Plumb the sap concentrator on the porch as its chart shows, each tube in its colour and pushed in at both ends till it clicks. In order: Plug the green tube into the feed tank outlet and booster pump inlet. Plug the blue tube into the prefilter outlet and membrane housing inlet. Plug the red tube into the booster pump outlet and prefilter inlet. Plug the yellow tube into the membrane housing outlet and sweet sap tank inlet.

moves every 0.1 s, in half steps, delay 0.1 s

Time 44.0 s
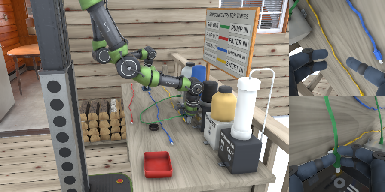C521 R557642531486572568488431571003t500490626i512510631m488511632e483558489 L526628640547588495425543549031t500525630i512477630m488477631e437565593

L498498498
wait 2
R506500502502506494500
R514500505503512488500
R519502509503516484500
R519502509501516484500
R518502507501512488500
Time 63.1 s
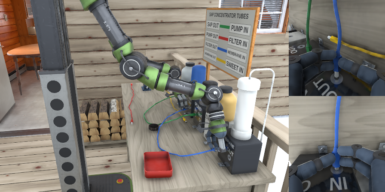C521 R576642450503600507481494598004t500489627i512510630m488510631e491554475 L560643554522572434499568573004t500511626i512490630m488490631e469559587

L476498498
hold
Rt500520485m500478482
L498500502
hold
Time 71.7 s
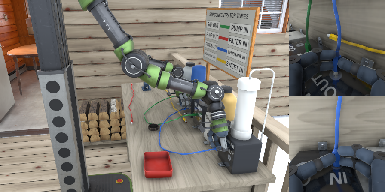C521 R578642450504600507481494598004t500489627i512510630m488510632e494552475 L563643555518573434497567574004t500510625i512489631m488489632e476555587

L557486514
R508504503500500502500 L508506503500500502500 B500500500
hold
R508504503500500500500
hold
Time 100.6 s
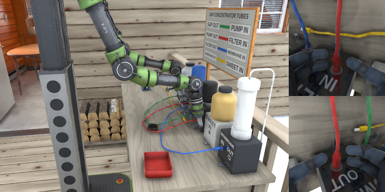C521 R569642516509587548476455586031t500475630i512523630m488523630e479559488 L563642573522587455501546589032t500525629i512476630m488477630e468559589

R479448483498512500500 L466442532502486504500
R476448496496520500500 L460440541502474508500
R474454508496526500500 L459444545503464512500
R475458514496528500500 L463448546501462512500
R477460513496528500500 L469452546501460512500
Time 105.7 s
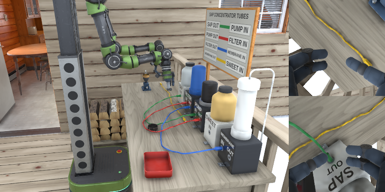C521 R549629610528590533521460589030t500476630i512523630m488523630e455570579 L539628690532592477438539568031t500524629i512476630m488477630e446570684

hold
hold
hold
R494496504500508500500 L501502508502490502500
R491494509502516500500 L503504518504480502500
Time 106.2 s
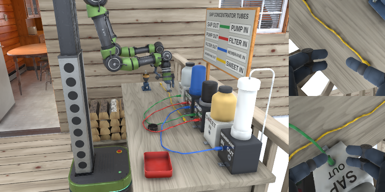C521 R549631610528590533521460589030t500476630i512523630m488523630e455574579 L539630690532592477437539568031t500524629i512476630m488477630e446573684

R487490517502524498500 L504508530506470504500
R483488519502528498500 L502512536508462503500
R481488523502532498500 L500516538510458503500
R481488523504534498500 L500518538512458501500
R481488523504534496500 L498522538512458501500
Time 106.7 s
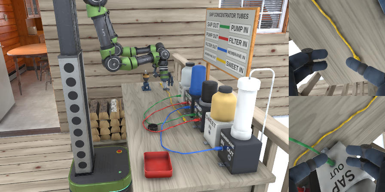C521 R545629615536589527540459582030t500476630i512523630m488523630e453574579 L540633698534594493420533550031t500524629i512476630m488477630e449572685

R481488523504534496500 L496524538512458501500
R481488523504532496500 L494526538512458501500
R481490523504532496500 L494528538512458501500
R481490523504532494500 L492530539512458503500
R481492523503532492500 L492530539512458503500
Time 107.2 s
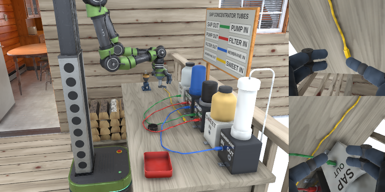C521 R542626620546587519557455568030t500476630i512523630m488523630e451574580 L539639707532594512407528524031t500524629i512476630m488477630e453571686

R485494519503526492500 L494526532510464505500
R487494515504520494500 L496520524508472503500
R493496508504512496500 L495512514506484504500
hold
L498500502502498500500
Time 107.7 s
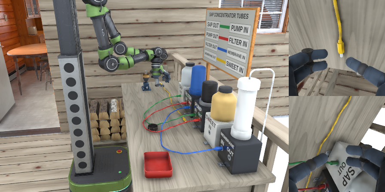C521 R540625623552584514564451559030t500476630i512523630m488523630e449575580 L539643713526594523403525508031t500524629i512476630m488477630e457570687

hold
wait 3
L498498496
hold
hold
hold
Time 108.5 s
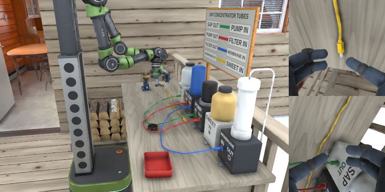C521 R540625623552584514564451558030t500476630i512523630m488523630e449575580 L539643712526594523403525508031t500524629i512476630m488477630e457570687

L502514498498496504500
L506530500498492506500
L508544499499490508500
L508548499500492506500
L504546500500496504500
L500540500500498502500
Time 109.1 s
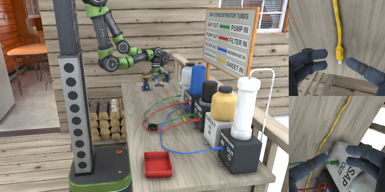C521 R540625623552584514564451558030t500476630i512523630m488523630e449575580 L540650712521595524402521503031t500524629i512476630m488477630e463567688

L498530500
L498520498
L498516498
Lt500503503
R502500500 Lt500504504
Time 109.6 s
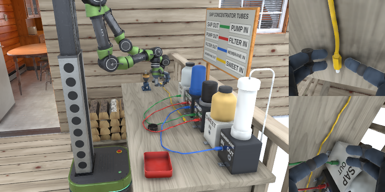C521 R539625623552584514564450558030t500476630i512523630m488523630e449575580 L540655713519595524402520502028t500521627i512476630m488477630e468565688

L502512498t500505505
hold
Lt500506506
Lt500501504i500504500m500504500
Lt500499503i500505500m500505500
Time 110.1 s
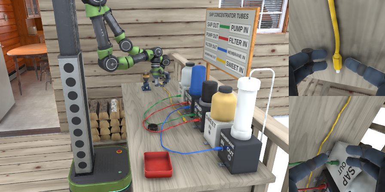C521 R540625623552584514564451558030t500476630i512523630m488523630e449575580 L540655713519595524402519502028t500522627i512477630m488477630e468565688

Lt500498502i500505500m500505500
Lt500498502i500505500m500505500
Lt500499503i500505500m500505500
Lt500499503i500505500m500505500
Lt500499503i500505500m500505500
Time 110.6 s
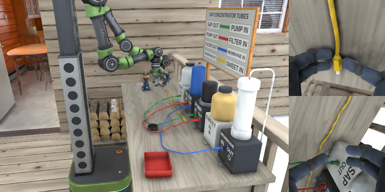C521 R540625622552584514564451558030t500476630i512523630m488523630e449575580 L540656712519595524402519502015t500516626i512484630m488484630e468565688

Li500505500m500505500
Lt500499503i500505500m500505500
Lt500504503m500499500
Lt500500501i500502499m500503498
Li500502499
L496504500
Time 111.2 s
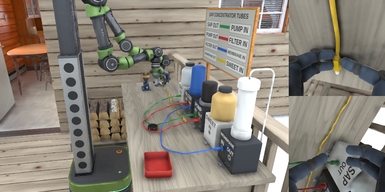C521 R540625622552584514564451558030t500476630i512523630m488523630e449575580 L540656712520595524402520502009t500514626i512488630m488488631e468565688

L496482500500502496500m500503499
R500500500 L494454506500502494500
R502508504498506502500 L484436533t500498500i500503499m500504499
R504518508496510504500 L472432566t500497499
R507526514496514504500 L462442593502498500500t500496498i500503498m500504498
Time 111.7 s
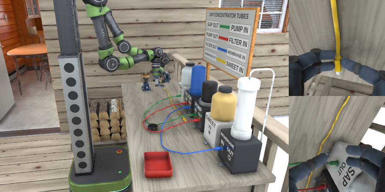C521 R540626623552585514565451558030t500476630i512523630m488523630e449575580 L540650714522595523403522503008t500515628i512489630m488490630e463568688

R509530513496514506500 L461452607502496500500t500495498i500504498m500505497
R511530513496516506500 L459462611
R511530513496516506500 L459470613500496500500t500495497
R509528511496516506500 L457476613t500494497i500505498m500506497
R507526512494514506500 L455482615502496500500
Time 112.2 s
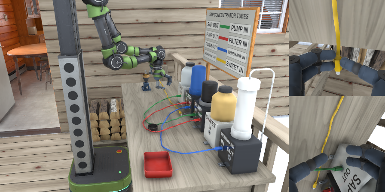C521 R543632626549587505573456552030t500476630i512523630m488523630e456573585 L531640736522595524403523501007t500513627i512490630m488490630e456570694

R507524510495514508500 L455486615502496500500t500493497i500506497m500507496
R507522510495514508500 L455490615502496498500m500508496
R507522510497514508500 L455494615502496498500t500493496i500507496
R507520510497514508500 L455496615502496498500t500492496m500509495
R504520508495514510500 L455498615
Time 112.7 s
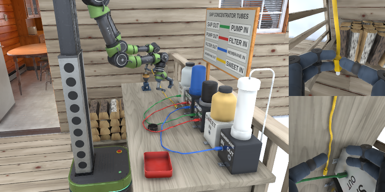C521 R544638628544590496581462545030t500476630i512523630m488523630e463570590 L522637762522594524403524498006t500512627i512490630m488490631e454569702

R504516506495514510500 L455500613502496498500
R502516506495514512500 L457502613t500491495i500509495m500510494
R502514504495512512500 L457502611502496498500t500490495
R500510502495512510500 L462502597500496500500t500490494m500511494
R500506502497508508500 L469500576500496500500t500490494i500510495
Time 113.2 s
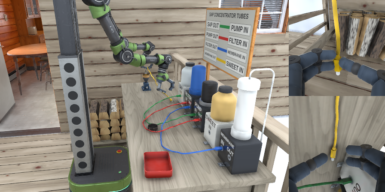C521 R545642630536593488588471537030t500476630i512523630m488523630e471567595 L512638787523594525403525496005t500512627i512490630m488490631e456564714

R498504500498506506500 L481498543t500489494i500510494m500512493
L489496519t500489494i500511494
Lt500489493i500511493m500513492
L498496498t500488493i500512493
Lm500514491
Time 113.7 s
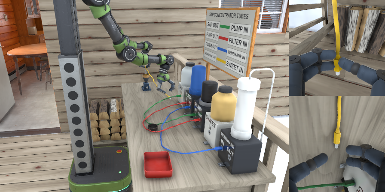C521 R545643630531594485591475534030t500476630i512523630m488523630e475564598 L508639798523594525403525494004t500511626i512490630m488490631e458561721

hold
Lt500487492i500513492m500515491
R502506504
R507518512 Lt500486491m500515490
R511534519
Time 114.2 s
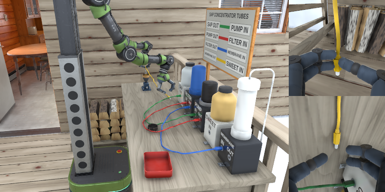C521 R546644631531594485591475534030t500476630i512523630m488523630e475564598 L508639798522594526403525494004t500511626i512491630m488490632e458561721

R515548523498500502500 Lt500485490i500514491m500516489
R513550519
R507546512
R500536502
R496526498
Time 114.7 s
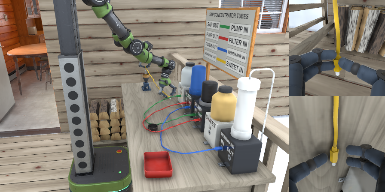C521 R549654635530594484591477534030t500476629i512523630m488523630e485556606 L508639798522594526403525494004t500511626i512491630m488490632e458561721

R496518496
Rt500497503
R500512498
R500512498t500494505
Rt500493506
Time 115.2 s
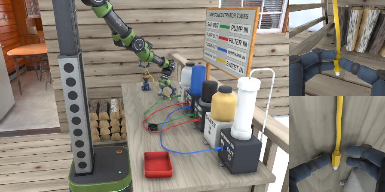C521 R548655635529594484591477534026t500480626i512523630m488523630e489552608 L508638798523594526403525494004t500511626i512491630m488490632e458561721

Rt500492507
Rt500491507
Rt500499505i500495500m500495500
Rt500501503
hold
Rt500501503i500495500m500495500
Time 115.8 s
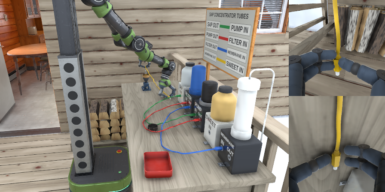C521 R548656635529594484591478534020t500483626i512520630m488519630e489551609 L508638798523594526403525494004t500511626i512491630m488490632e458561721

Rt500500504i500495500m500495500
Rt500500504i500495500
Rt500500504i500495500m500495500
Rt500500504m500495500
Rt500495504i500496500m500498500
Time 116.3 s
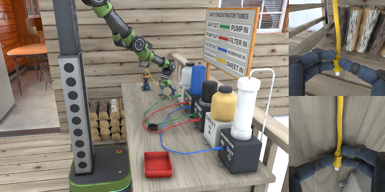C521 R549656635530594485591477534009t500488626i512514630m488513631e489552609 L508638798523594526403525494004t500511626i512491630m488490632e458561721

Ri500495501m500501500
Rt500499502i500498499m500497498
hold
R494498494500500498500
R496476494502498496500t500500502
R496454492501496492500 L500494496
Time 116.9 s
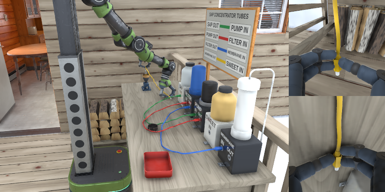C521 R549656635530594485591476534008t500488626i512513630m488512630e488552608 L508639798523594526403525494004t500511626i512491630m488490632e458561721

R495434480503490486500t500502500i500497499m500496499 L509472479504504496500
R490424467503484480500t500503499i500497499 L518448463508506494500
R487416453505478478500t500504498i500497499m500495498 L527428444509510491500
R486410443504472474500t500504498i500496499 L532418434509514491500
R486406437502470474500t500505497m500494497 L531414426509516491500t500483488i500516490m500518488
